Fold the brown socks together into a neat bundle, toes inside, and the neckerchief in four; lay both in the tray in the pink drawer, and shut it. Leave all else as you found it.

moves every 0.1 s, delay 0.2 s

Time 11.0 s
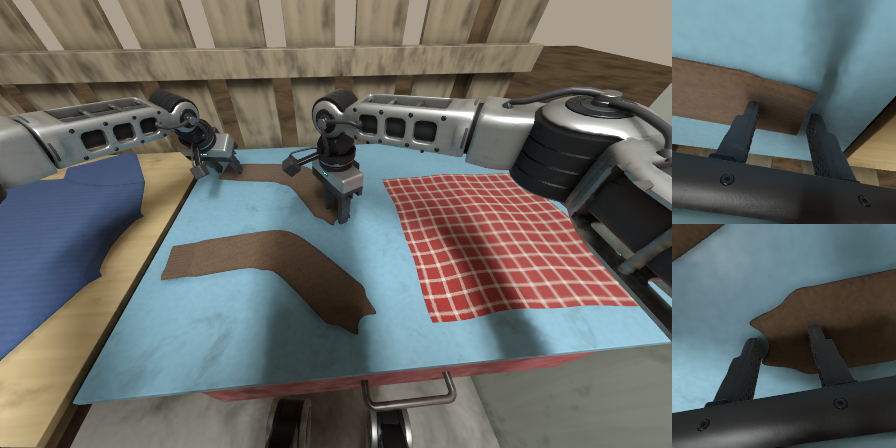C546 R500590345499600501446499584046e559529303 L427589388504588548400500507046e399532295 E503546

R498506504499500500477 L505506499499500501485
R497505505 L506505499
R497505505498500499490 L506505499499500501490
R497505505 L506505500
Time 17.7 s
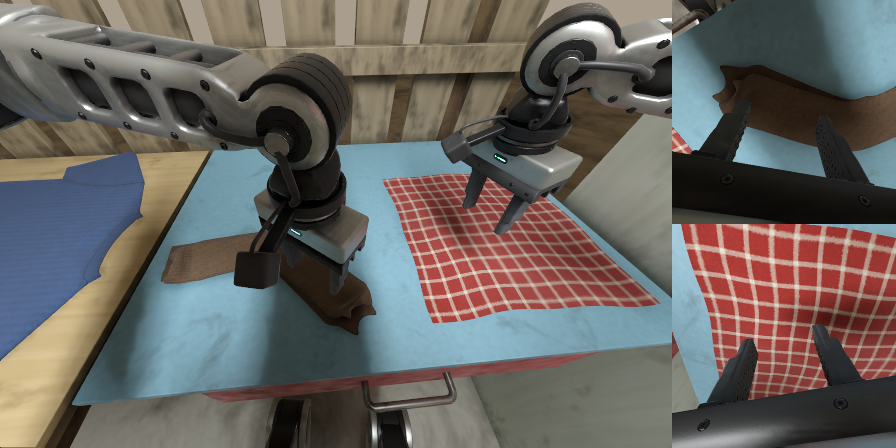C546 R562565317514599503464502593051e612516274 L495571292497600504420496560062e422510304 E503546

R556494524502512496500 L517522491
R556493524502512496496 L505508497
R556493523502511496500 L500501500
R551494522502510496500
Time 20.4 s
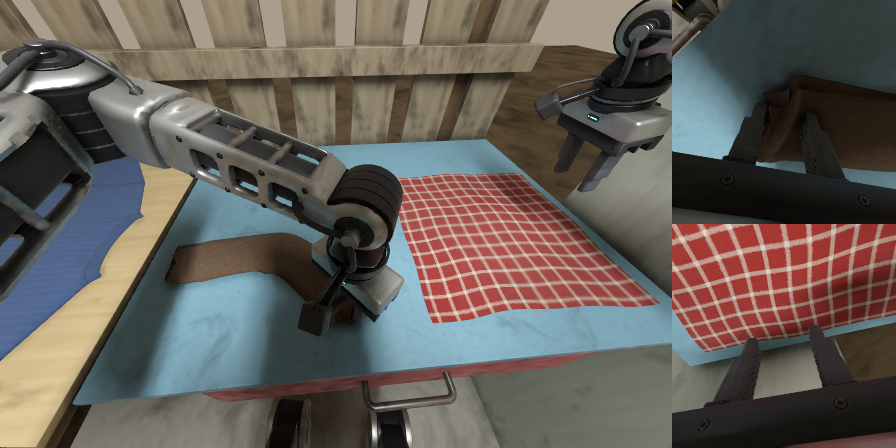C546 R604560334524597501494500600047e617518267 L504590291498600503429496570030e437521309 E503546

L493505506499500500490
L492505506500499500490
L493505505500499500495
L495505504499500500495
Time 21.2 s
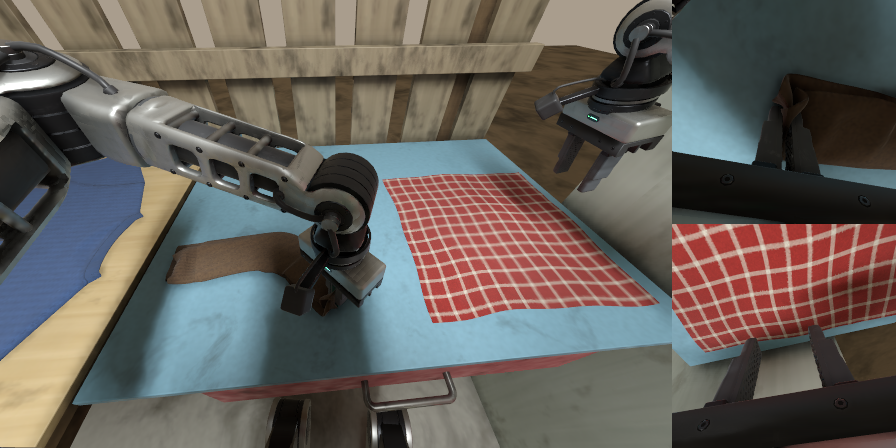C546 R604560334524597501494500600047e617518267 L500590295498600502429497570005e431521308 E503546

L489473511
L487472512
L487473512
L493483507
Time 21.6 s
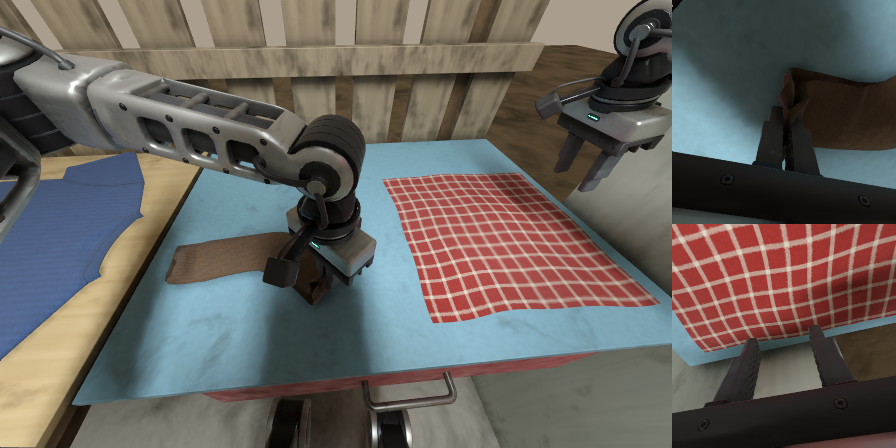C546 R604560334524597501494500600047e617518267 L496581298498600502429497570005e426516306 E503546

L498495502
hold
hold
hold
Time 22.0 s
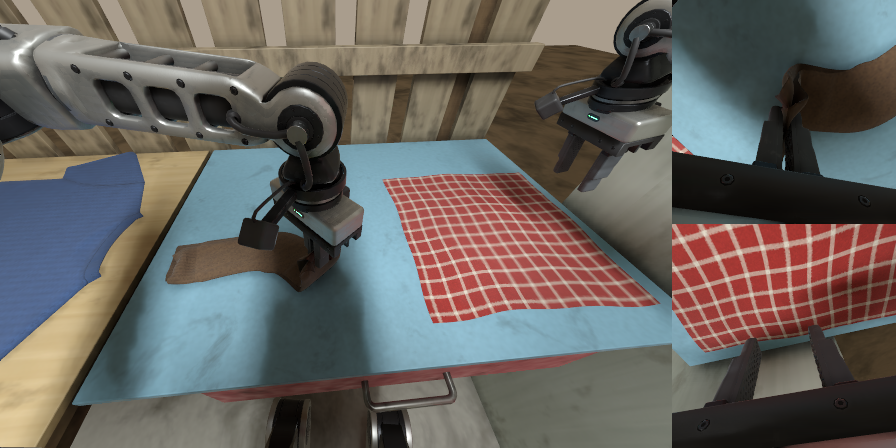C546 R604560334524597501494500600047e617518267 L493574301498600502429497570005e422513304 E503546

L487497513497490494500e474502491
L474495524494481487500
L467497525493478484500
L468501519493479485500
L467507513494480486500
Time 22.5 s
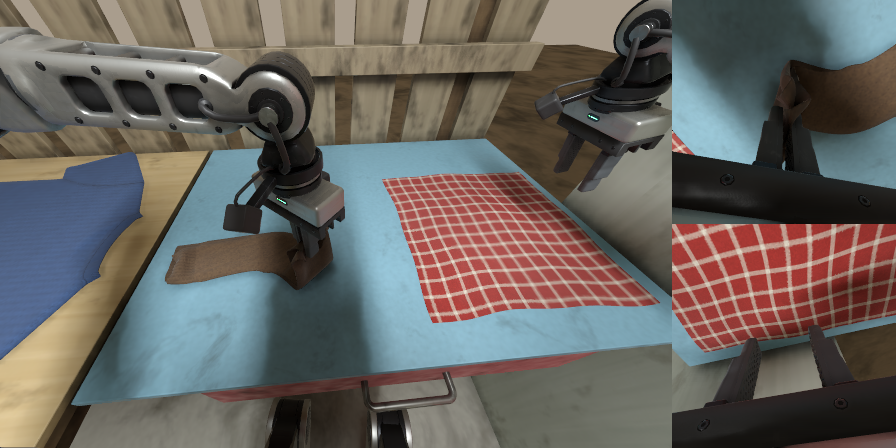C546 R604560334524597501494500600047e617518267 L487572306507600498420507560005e411515300 E503546

L465512507494481486500
L467514504494482487500
L471515503495484489500
L474517502495487491500
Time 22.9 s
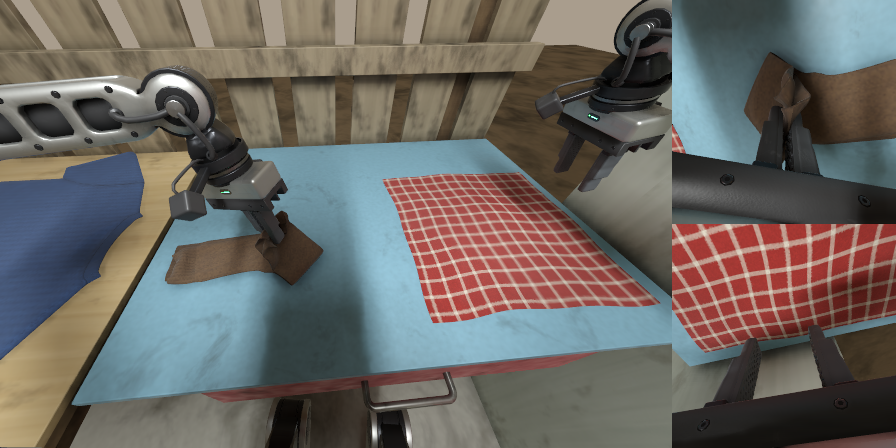C546 R604560334524597501494500600047e617518267 L472575313531595494410531532005e390524286 E503546

L477517502496489492510
L486510501498493495509
L496502500499498499515
L501498500
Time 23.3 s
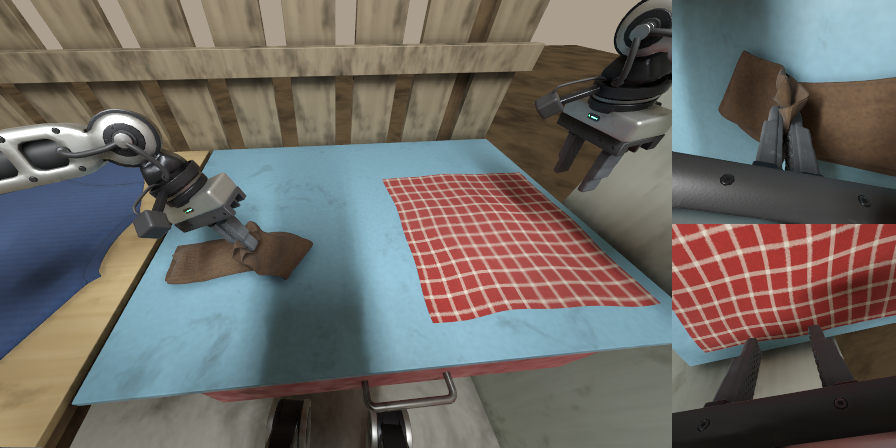C546 R604560334524597501494500600047e617518267 L461582314546589495412546510013e379530272 E503546

L500498501500500500500
L500498500
L500499500
hold
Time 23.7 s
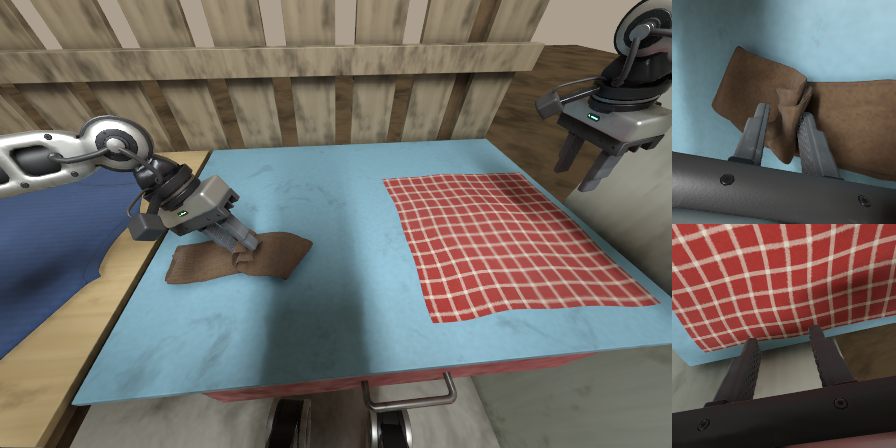C546 R604560334524597501494500600047e617518267 L459582314547588495412547508028e378531270 E503546

hold
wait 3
L487484500500499502500
L472469501500496506513
L459474499500492514500e493488484
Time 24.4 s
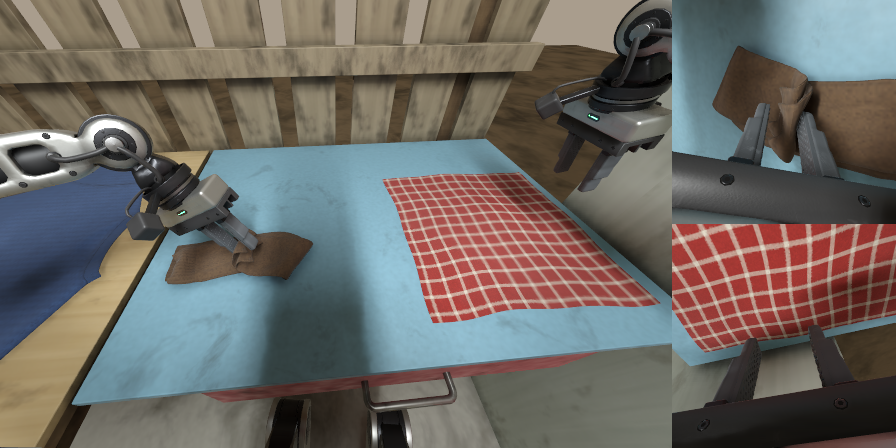C546 R604560334524597501494500600047e617518267 L459582314547588495412547508028e378531270 E503546

L451488498499488521510e494490486
L446494497498485524500e496493489
L447498496498485524503e496496490
L457514496499490518500
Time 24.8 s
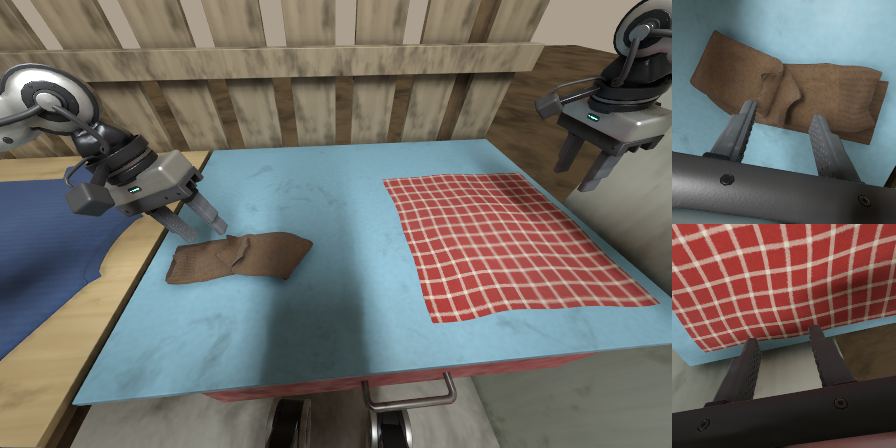C546 R604560334524597501494500600047e617518267 L443572314530595500405530498051e375526264 E503546

L470528497499494510500
L484522497
L495507499500500502500
hold
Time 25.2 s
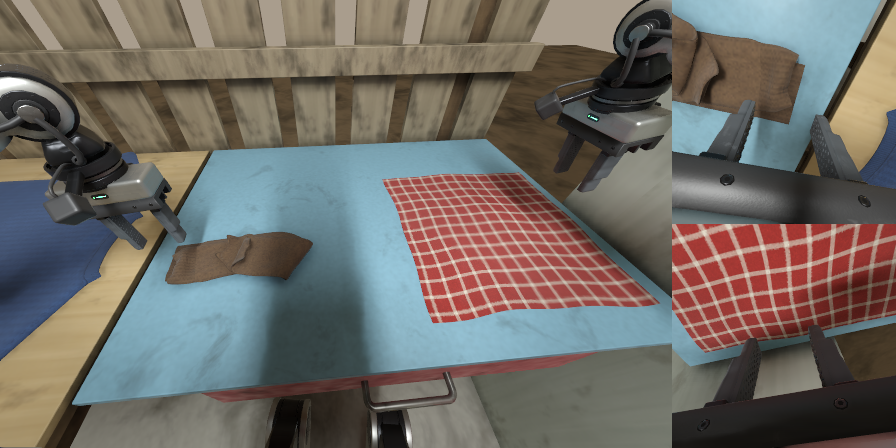C546 R604560334524597501494500600047e617518267 L425578312505600501402505481054e373527259 E503546

hold
L506509498500498500500
L512518496500496500500
L513521496500496500500
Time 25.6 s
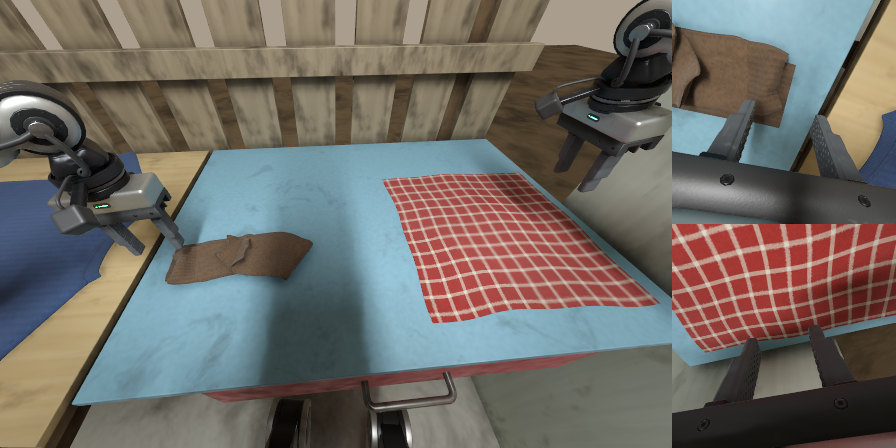C546 R604560334524597501494500600047e617518267 L423579312503600500402503481054e373527259 E503546

L512519497
L507517498500499499500
L503514499500499500486
L503507501
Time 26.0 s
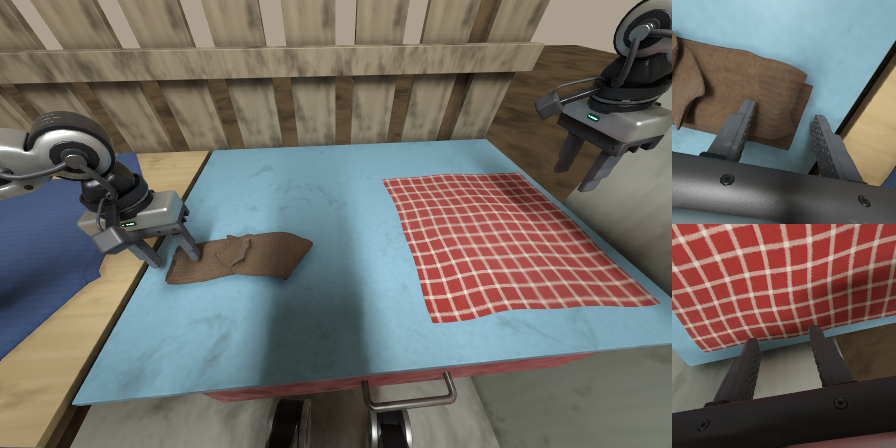C546 R604560334524597501494500600047e617518267 L429587310503600501403503477054e374529261 E503546

L505504501500500500475
L506504501
L507504501499500500490
L508504501499500500490
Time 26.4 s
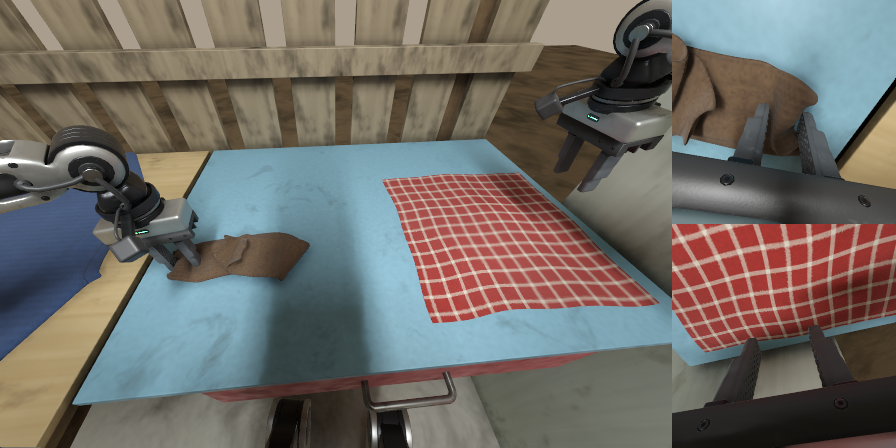C546 R604560334524597501494500600047e617518267 L430590311503600502403504476027e374530263 E503546

L507504501499500501492
L507505501499500501492
L506505501499500500495
L504505501
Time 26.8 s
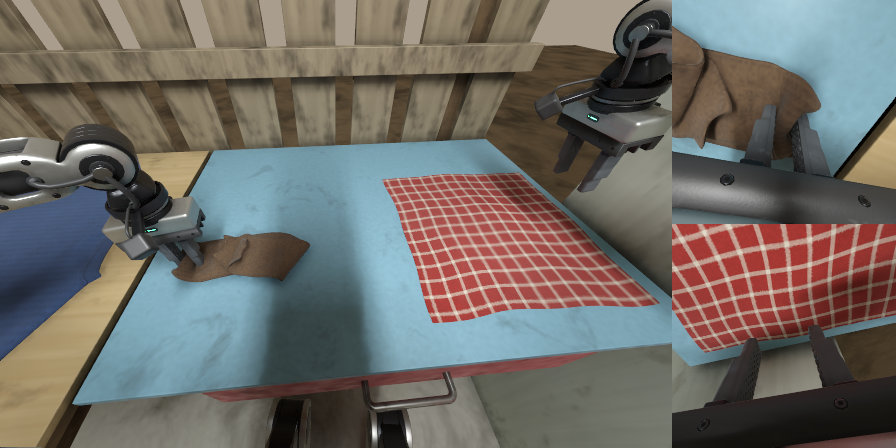C546 R604560334524597501494500600047e617518267 L434590312503600501403504476010e376529266 E503546

L503503500
L506492501
L510479502
L516469505e508485514
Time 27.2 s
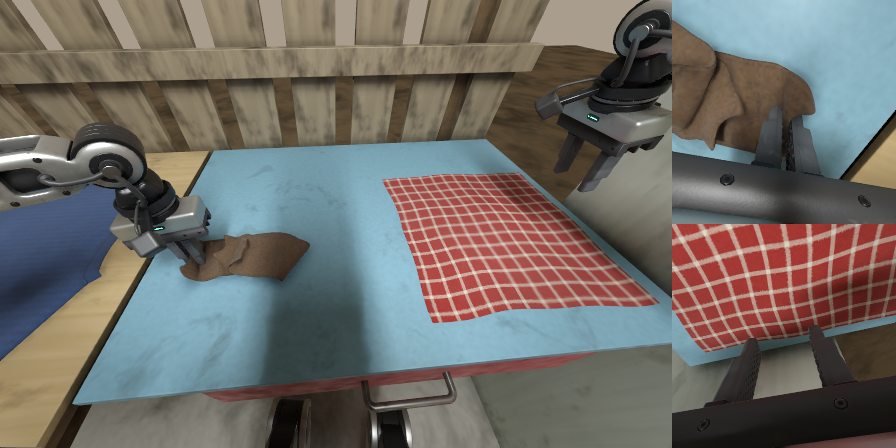C546 R604560334524597501494500600047e617518267 L435590312503600501403503476006e377529268 E503546

L519467506e510484517
L513479504
L505493501
R500500500
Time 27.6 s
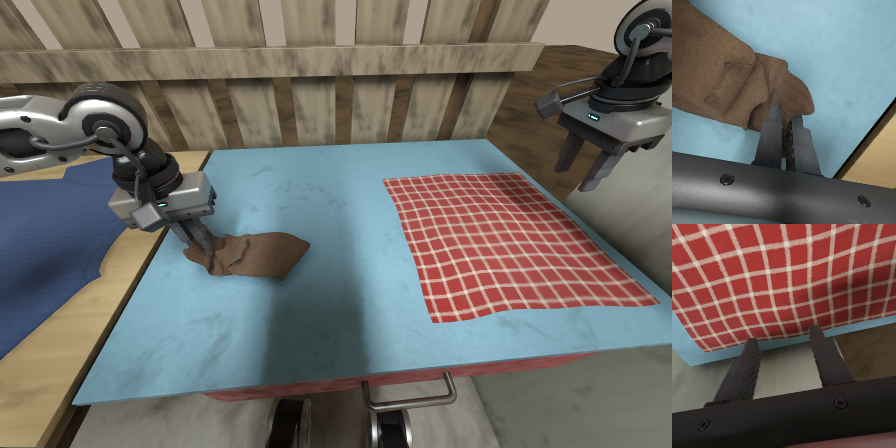C546 R604560334524597501494500600047e617518267 L442579314503600501403503476006e380525273 E503546

hold
hold
L515497504499504508500
L530493507498507516500
L536494508498508519500
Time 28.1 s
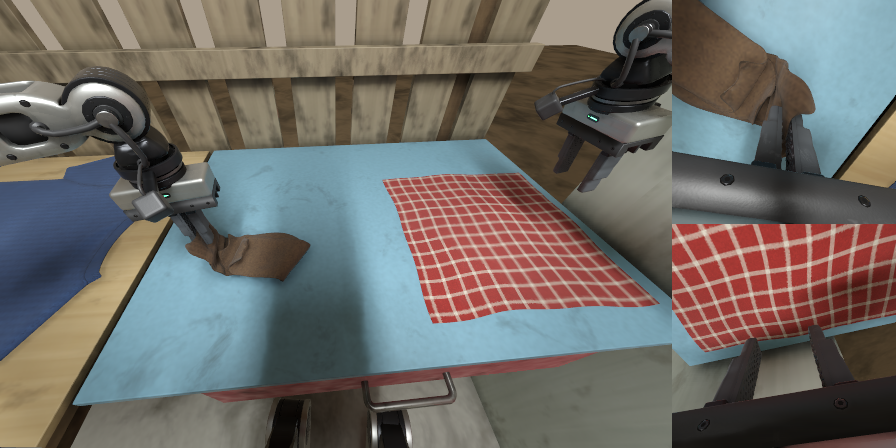C546 R604560334524597501494500600047e617518267 L443577314503600500403503476006e381524274 E503546

L534497506498508519500
L531501503498508519500e558484537
L530506501498508518500e558479528
L526511501498507515500e555481520
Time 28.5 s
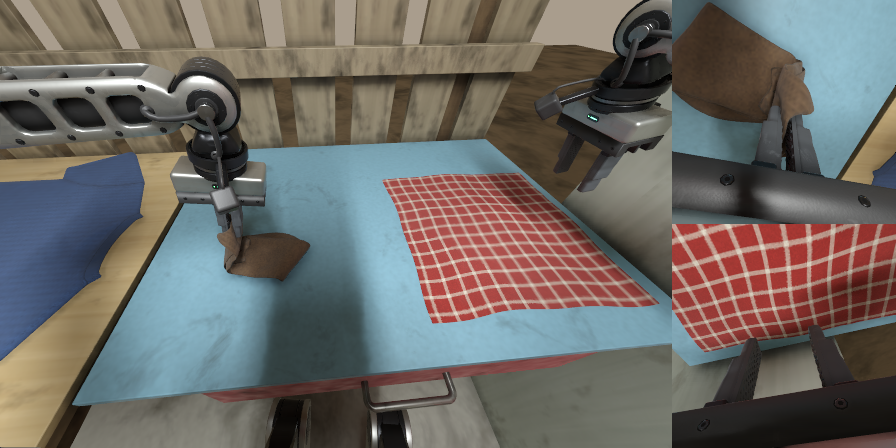C546 R604560334524597501494500600047e617518267 L457575317477597498404477487006e401519295 E503546

L521513501498505512510e547489514
L511508500499503507508e527493506
L503502500500501502512e509492500
L500498500
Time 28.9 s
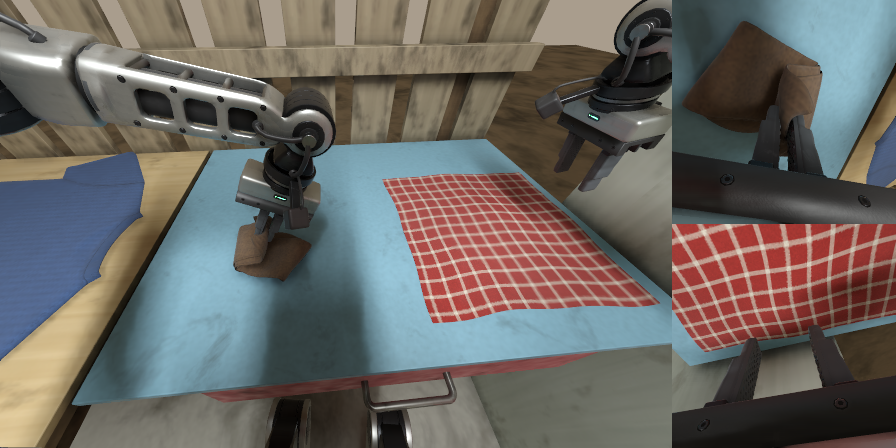C546 R604560334524597501494500600047e617518267 L468578317454589499411454497016e424511304 E503546

hold
hold
L500499500
hold
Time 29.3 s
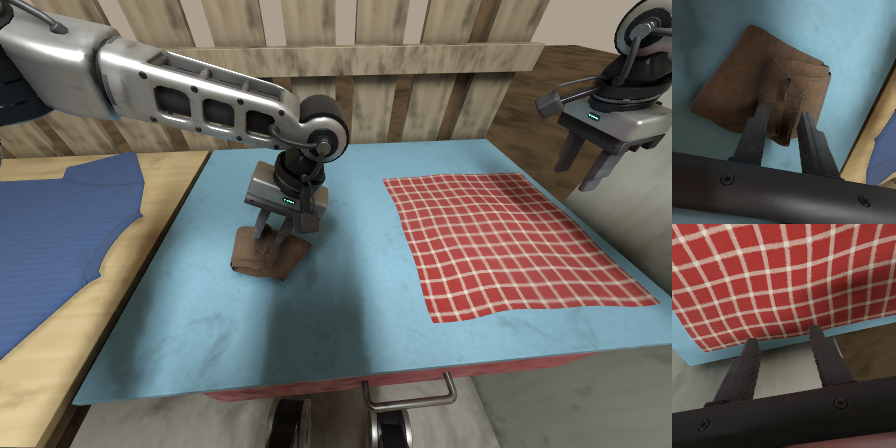C546 R604560334524597501494500600047e617518267 L469578317453588499412453498028e427509304 E503546

hold
hold
hold
R520508502 L513484501500497499500e510487498
R540516504 L526470502501493497503e521476496
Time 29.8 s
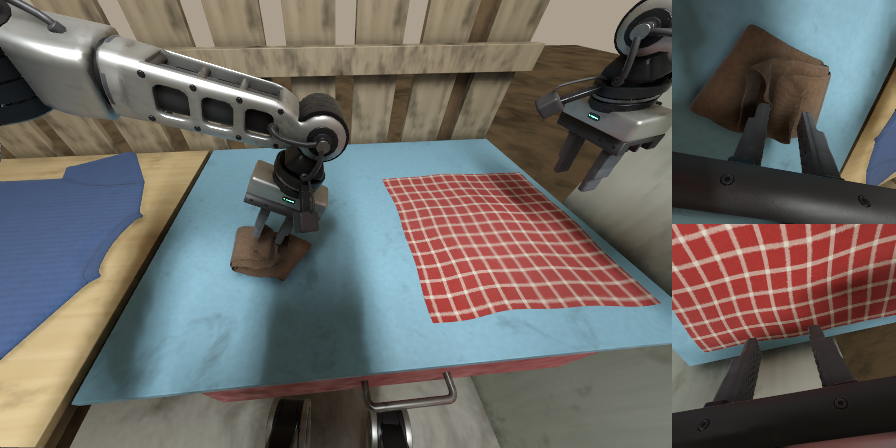C546 R604560334524597501494500600047e617518267 L469578317453588499412453498028e427509304 E503546

R546522503 L536475503503484495500e524483498
R539525503 L538491505504475492504e522498502
R524535503 L539499506504471490500e519504504
R511540501 L540500506504471490500
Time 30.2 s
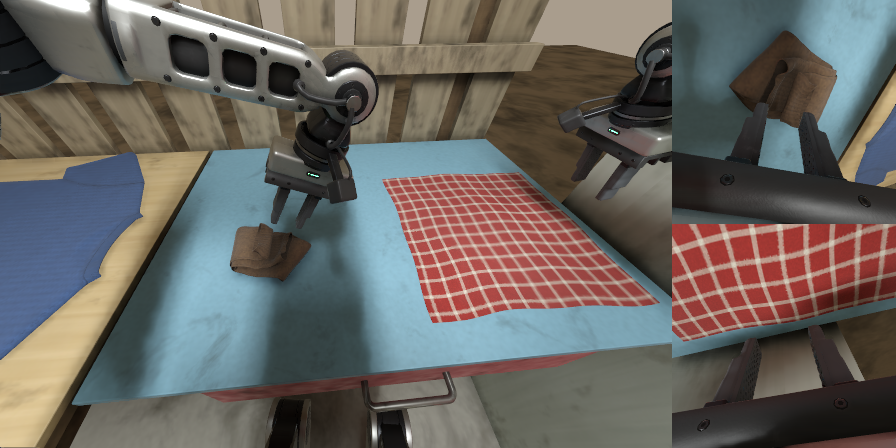C546 R619567336524597501494500600047e619521265 L481569318459591494411458481033e434502304 E503546

R503527500 L541499507504471490500
R500510500 L540500508505471490505
L540499508505471490500
L540499508505471490503
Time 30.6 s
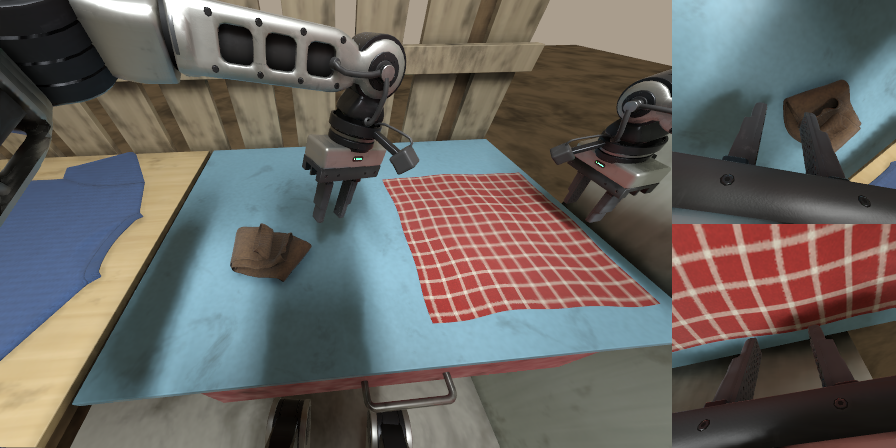C546 R624580336524597501494501600047e620525264 L498569321478596485424473441038e442505305 E503546

L541499508505471490500
L541499509505470490500
L540498510505470490500e515497497
L539499510504471490505e515496496
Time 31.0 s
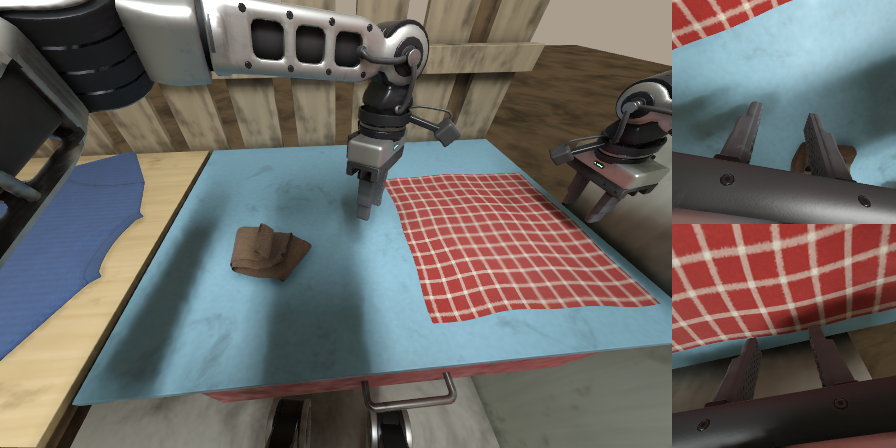C546 R624580336524597501494500600047e620525264 L516569325499599487454488412041e449506305 E503546

L538501509504472490500
L534506509504475491500
L522523506503483494500
L510538503502492497500
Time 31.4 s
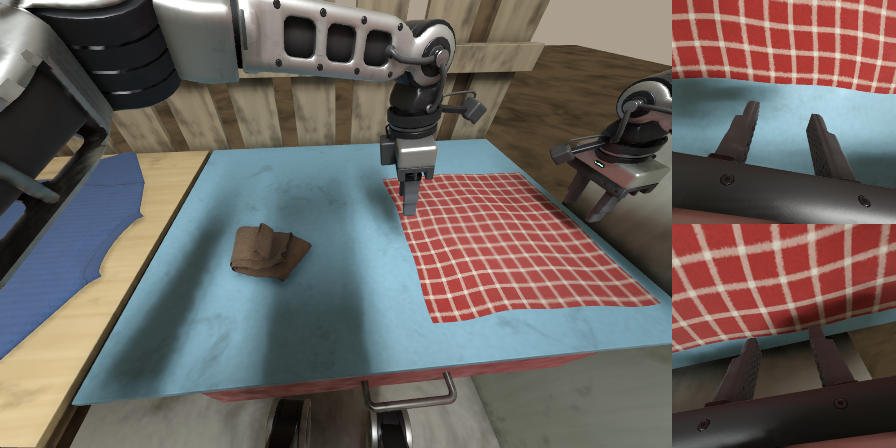C546 R624580336524597501494500600047e620525264 L533569329517599497495498400046e457505304 E503546

L503529501
L501510500
hold
L499500500500500500500
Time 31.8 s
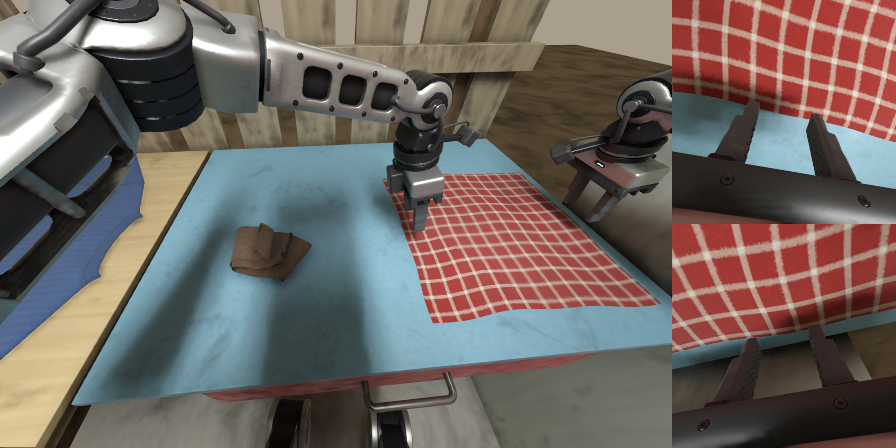C546 R624580336524597501494500600047e620525264 L538580330521598501506500400046e460510305 E503546

hold
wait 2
R501500499
hold
hold
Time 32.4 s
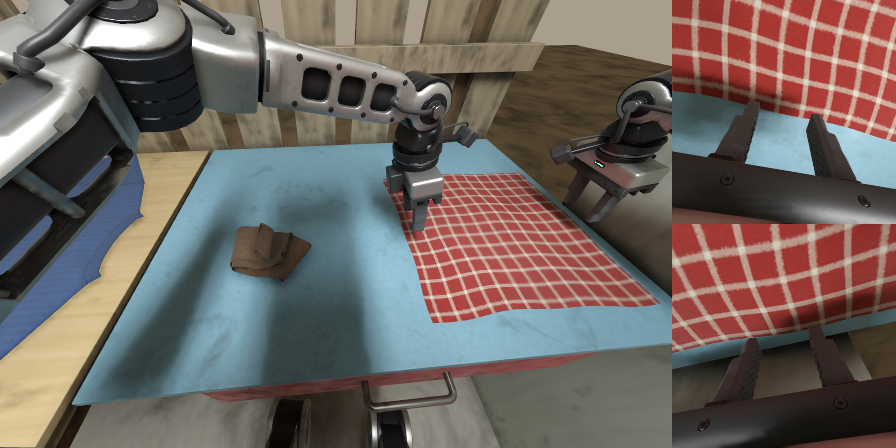C546 R624580336524597501494500600047e620525264 L537580330521598501506500400046e460511305 E503546

hold
R503509502 L503509501
R506517503 L505517502
R507520503 L505520503
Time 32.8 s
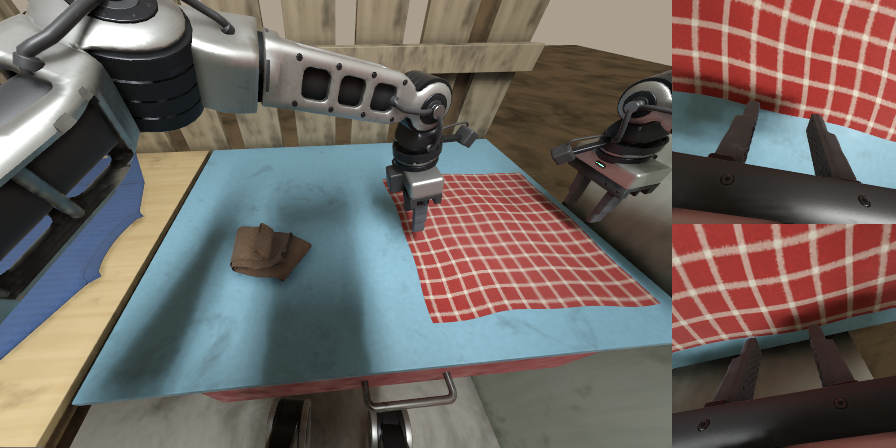C546 R625580336524597501494500600047e620525264 L538580330521598501506500400046e460511305 E503546

R505517502 L503517503
R502514501 L501514501
R500511501501500500490 L500511500500500500490
R500506501 L500506500
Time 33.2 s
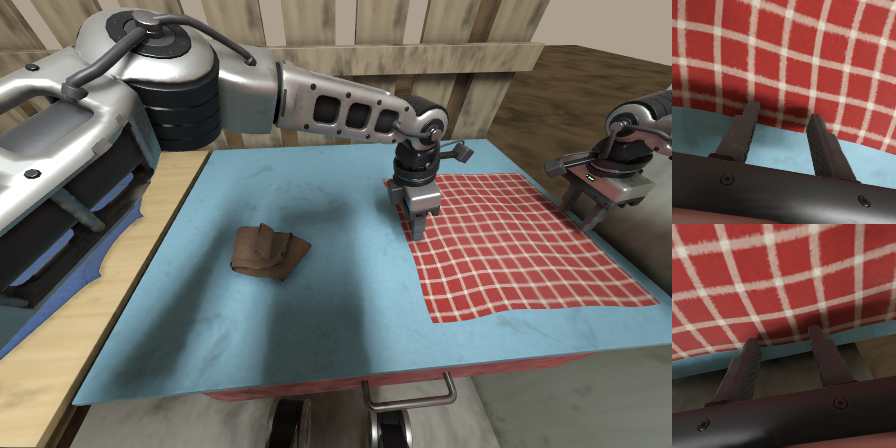C546 R627588337524597501494500600047e620528265 L539588331521598501506500400046e463515305 E503546

R500503501500500500490 L500503501500500500491
R500503502499500500490 L500503502
R500503502500500500490 L500503502500500500490
R500503502500500500490 L500503503
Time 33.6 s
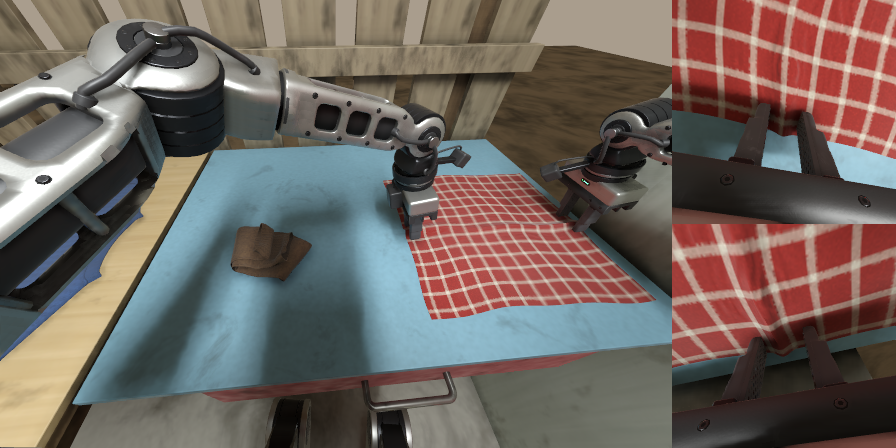C546 R627590337524597502494500600032e620529265 L540590331521598501506500400027e463517306 E503546

R500503502500500500490 L500503502500500501491
R500503502500500500490 L499503502
R500503502 L499503502500500500495
R500503502 L499503503
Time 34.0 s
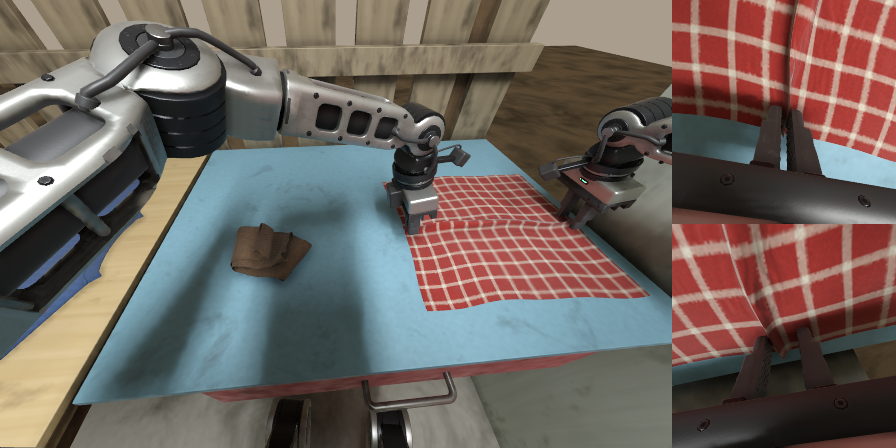C546 R627590338525597502494500600027e619529266 L540590332521598501506500400007e463517306 E503546

R500503502500500500492
R500503501500500501492e499496501 L500503502
R500501501500500501492e499495502 L500500502
R499489501e500495500 L498489503500501500500
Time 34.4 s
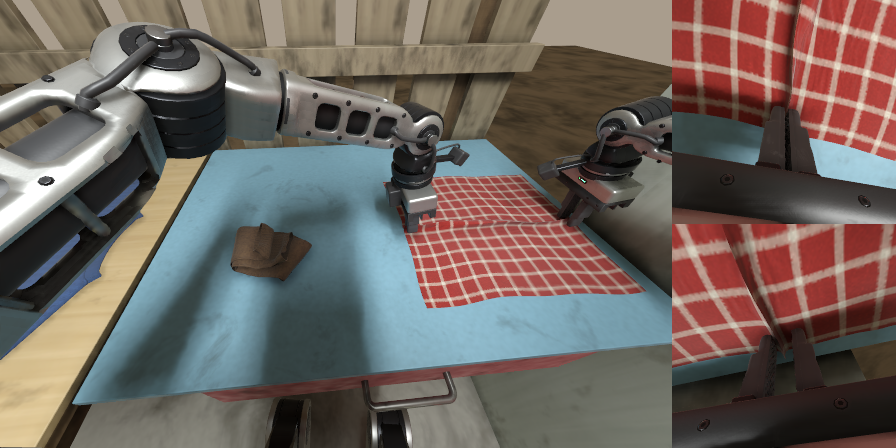C546 R627590339524597502494500600017e619529267 L539590333521598502506500400002e463517306 E503546

R497475502500501500500 L496475506501502499500
R492464503501503501500 L492463512503503498500
R488460505501504502493 L489460517504504498500
R487459506502505502500 L487459521505505498500
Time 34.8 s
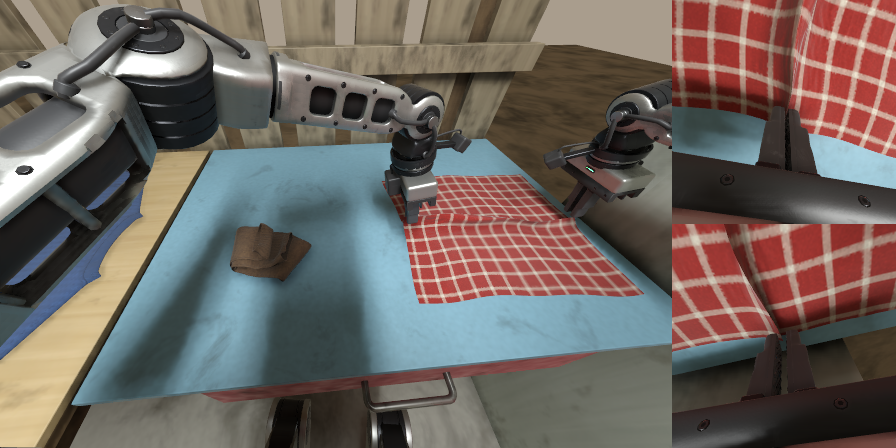C546 R626583339524597502495499600008e619526267 L538583335522598502504501400002e462515306 E503546

R486459506502505502500 L487459522505506497500
R484461506502506503500 L485461524506506497500
R482463507502506503500 L484463527506506497500
R481465508502506503500 L483464529507507496500
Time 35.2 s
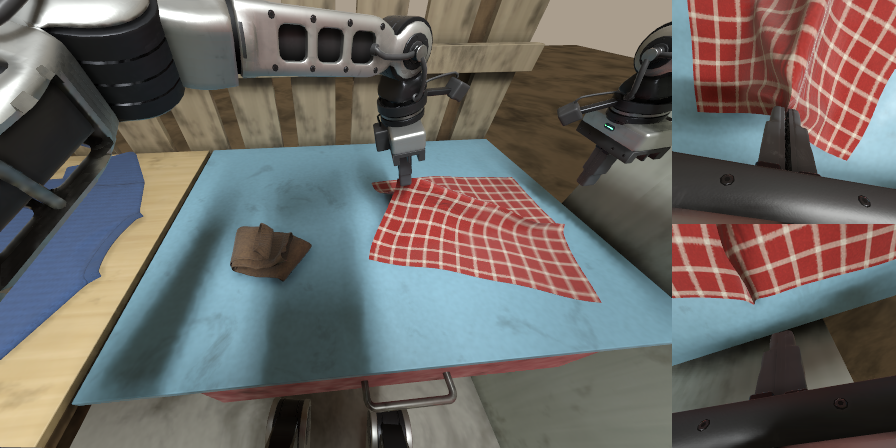C546 R620565342520598503503496600000e617520269 L532565344526596508496509400002e456508305 E503546

R480466509502507503500 L482467530507508495500
R477471509503508503500 L481471532508508495500
R475477509503508503500 L481477535508509496500
R473486511503508504500 L479487538509510495500
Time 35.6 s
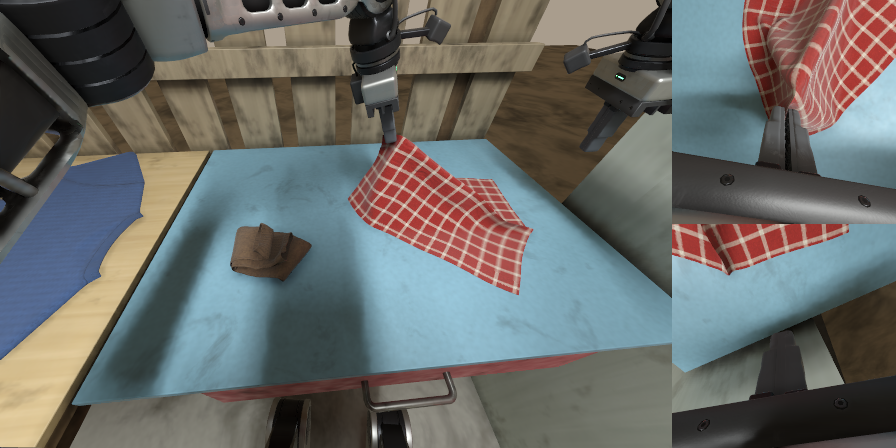C546 R611550345516599505513493599000e612515273 L525550357534593514486520403002e450505305 E503546

R473495511503509504500 L479496538510509495500
R483500507502506503500 L486499525507506497500
R495501502 L496500508
R500501500
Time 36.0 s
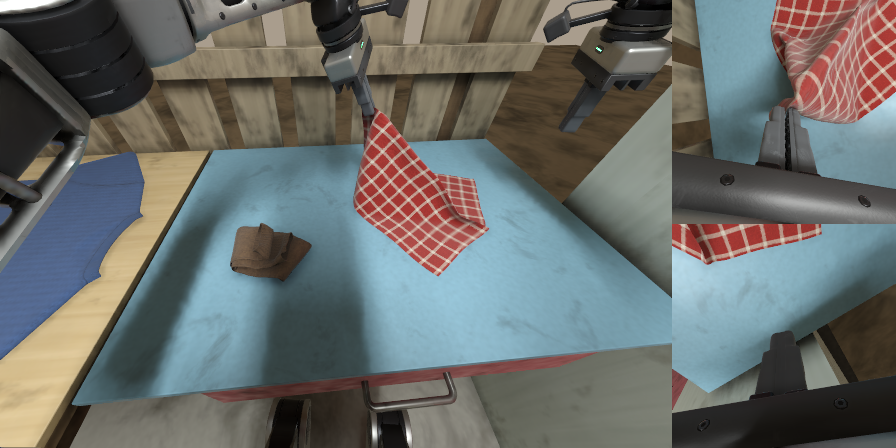C546 R600544350512599507526490596000e607511278 L516545372542588521476533409002e448508306 E503546

hold
hold
hold
hold
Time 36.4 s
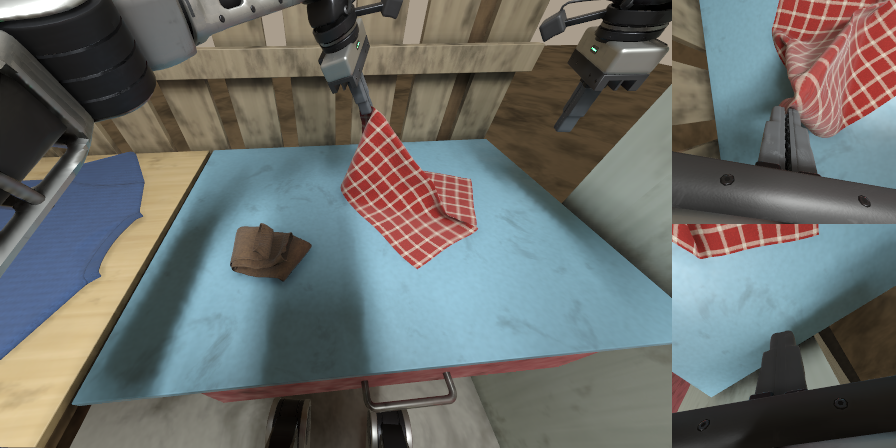C546 R599545350511599508527490596000e607512278 L516545373543588521475534409002e447509306 E503546

hold
hold
hold
hold
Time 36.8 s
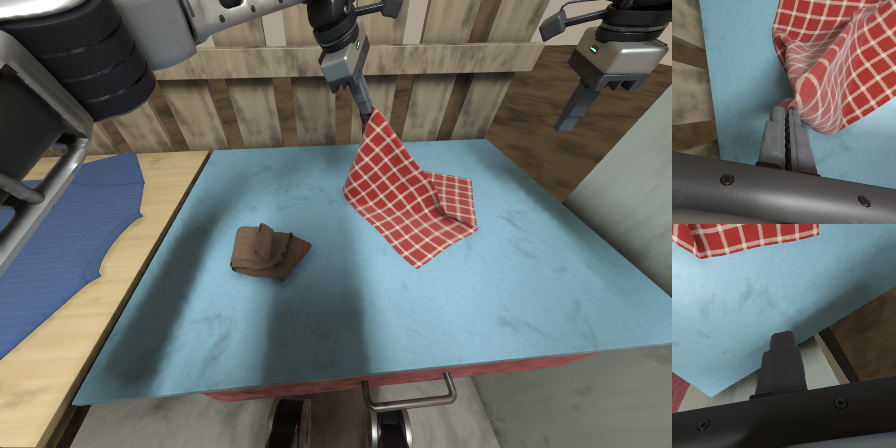C546 R599545350511599508526490596000e607512278 L516545373543588521475534409002e447509306 E503546

hold
hold
hold
R484516488498506500515
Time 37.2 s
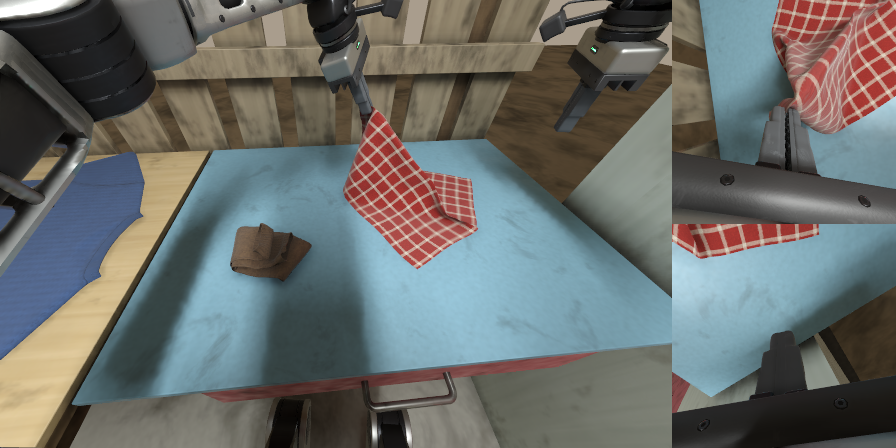C546 R599545350511599508526490596000e607512278 L516545373543588521475534409002e447508306 E503546

R468531476496513500531e510509492
R462537471495515500500
R461537471495515501515
R462539473495515501500
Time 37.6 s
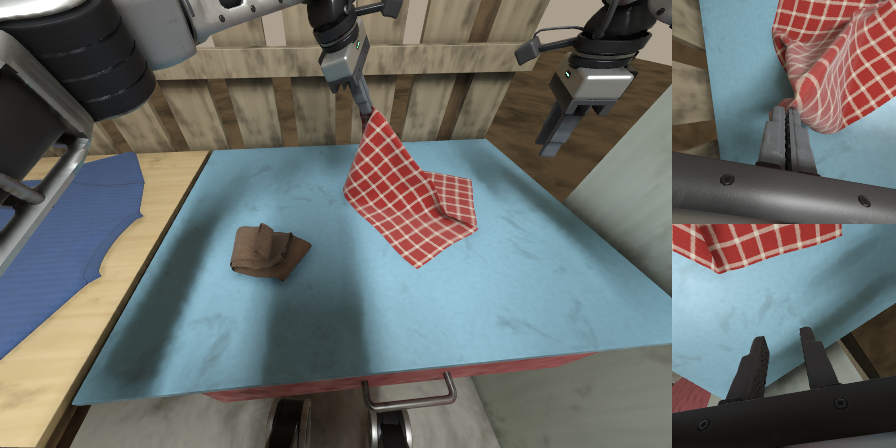C546 R591553344512599503538493592031e609514277 L516545373543588521475534409002e447508306 E503546

R464540477496514501500
R468543491497509501500
R473544503498504501500
R484529506
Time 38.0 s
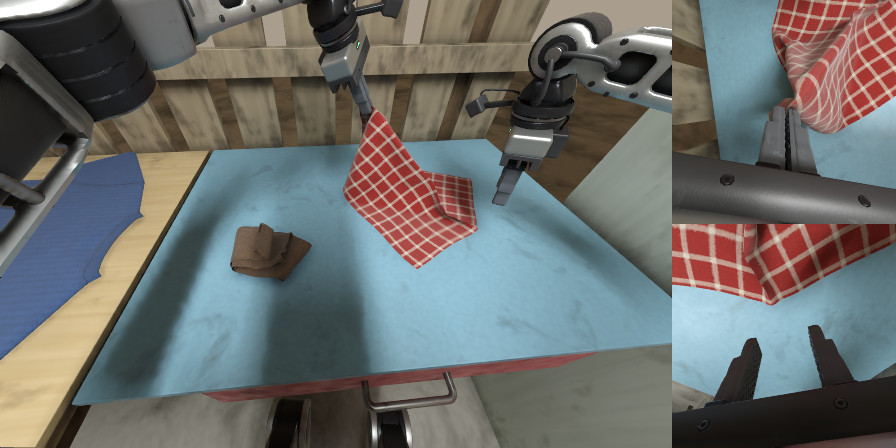C546 R574570333511599494556499583046e610519277 L516545373543588521475534409002e447509306 E503546

hold
R500500500
hold
hold
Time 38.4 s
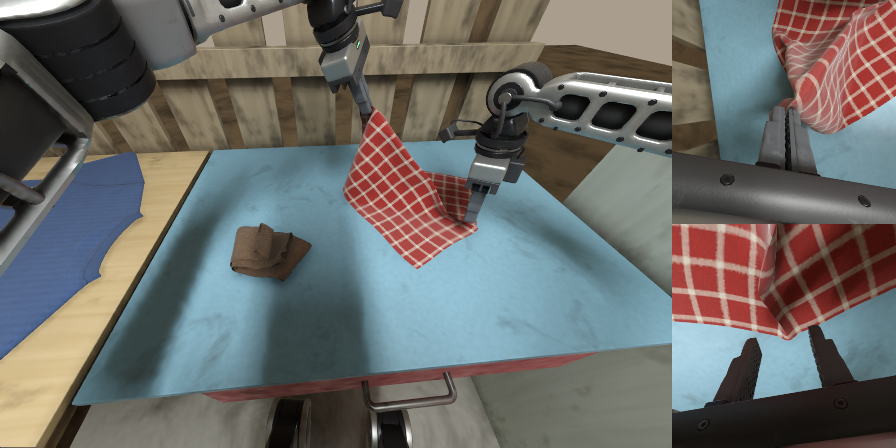C546 R569580335510599493558500582046e607524281 L516545373543588521475534409002e447508306 E503546

hold
hold
R500509499500500500491
R500518498500500500488
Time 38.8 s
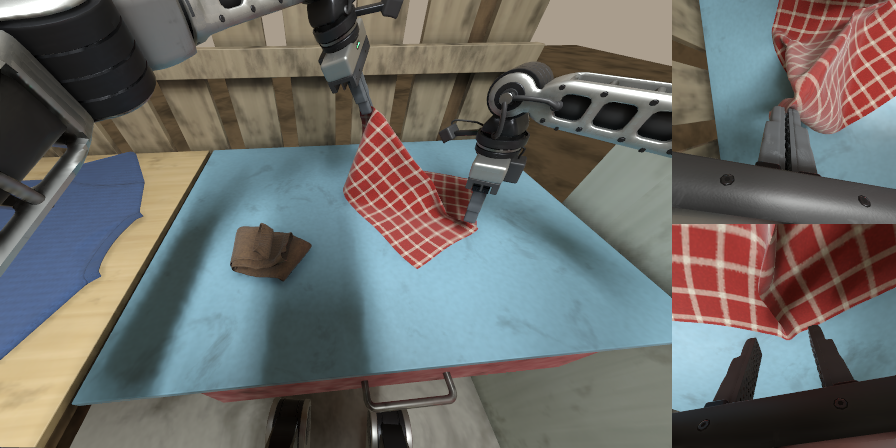C546 R569580335510599493558500582046e607524281 L516545373543588521475534409002e447508306 E503546

R500520498
R499517499
R500514500
R500511500500500500491e499501501
